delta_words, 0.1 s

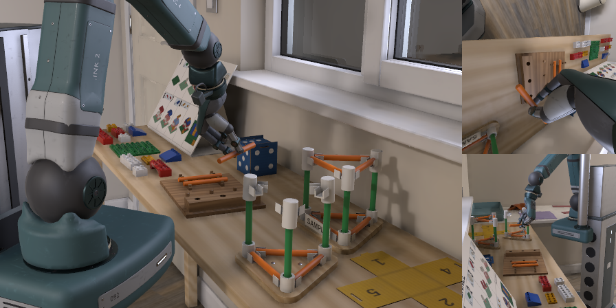R 9 345 1229, 66 75 -3, -56 52 64, 1, tips 15 35 124, 17 57 125, 7 45 63. Base. Camera 1248, 0 28 96, 100 0 0

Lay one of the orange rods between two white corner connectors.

R right 23 up 13 near 49 tipnear 3 ccw 3 tipright 2 close 1t501509497i501490497m500500500 B500500500
